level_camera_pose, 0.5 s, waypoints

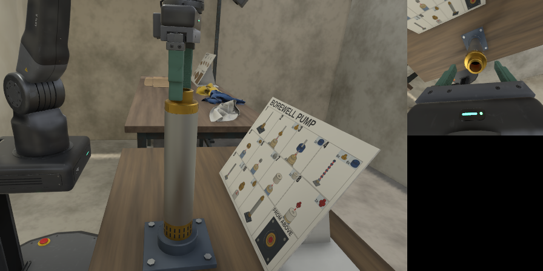R -34 73 447, 0 100 0, -8 0 -100, 90. Base. Camera 1129, 2 33 94, 100 -6 0
R491518362500600500492500400090 B500500500

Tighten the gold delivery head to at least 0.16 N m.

R478501370500600500492500400090
